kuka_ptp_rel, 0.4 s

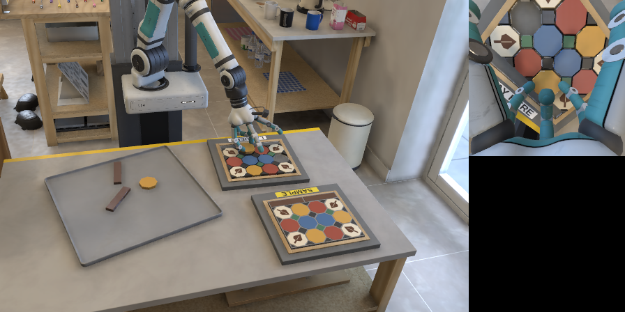R joints -36 12 126 5 22 133, 454 300 63, 25 23 -94, -16 -95 -27, 97, tips 0 -119 127, 111 -36 130, 18 24 149, 12 -17 93, -30 -10 149. Torso joints 511. Base. Camera 1738 -170 969, -78 25 -58, 27 96 6

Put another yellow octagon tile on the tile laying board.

PTP_REL {A1 0.14, A2 0.11, A3 0.94, A4 0.35, A5 -2.09, A6 0.50}
GRIP(82.1)
